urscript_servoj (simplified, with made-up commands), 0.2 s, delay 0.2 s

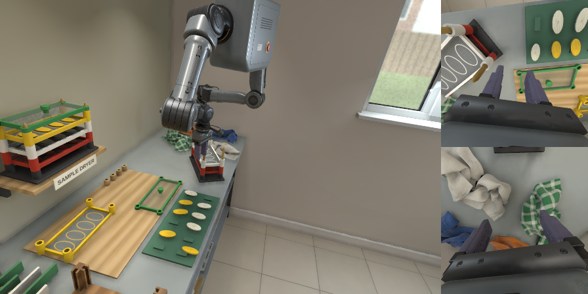R joints -13 2 -7 104 41 -90 1, 339 -259 982, 0 0 -100, 57 82 0, 94. L joints -16 42 -56 125 -39 -78 103, 83 135 995, -1 0 -100, 2 100 0, 43. Torso joints 714. Base. Camera -461 1052 1546, 39 -81 -43, -87 -48 11
right: servoj([-0.2286, 0.0315, -0.1239, 1.8083, 0.7151, -1.5793, 0.0201])
right: rq_move(0)
left: servoj([-0.2854, 0.7410, -0.9851, 2.1856, -0.6781, -1.3637, 1.7911])
left: rq_move(140)
set_torso([0.714])
set_base([0.000, 0.000, 0.0000])

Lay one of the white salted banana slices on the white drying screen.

right: servoj([-0.2281, 0.0329, -0.1238, 1.8088, 0.7154, -1.5805, 0.0203])
left: servoj([-0.0857, 0.9018, -1.3297, 1.9811, -0.2249, -1.0710, 1.7946])
set_base([0.000, 0.000, 0.0001])
